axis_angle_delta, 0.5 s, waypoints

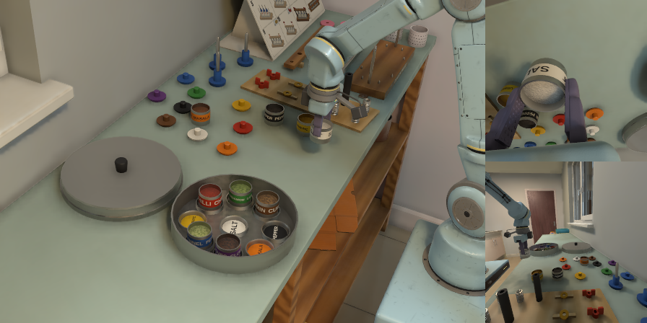R 437 -86 111, 0 0 -100, 0 100 0, 47. Camera 77 1107 920, 33 -73 -59, -89 -44 5

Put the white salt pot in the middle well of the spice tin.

position: 4.3 19.5 0.1; rotation: 0.92 0.31 -0.24 0.1; gripper: 3.9
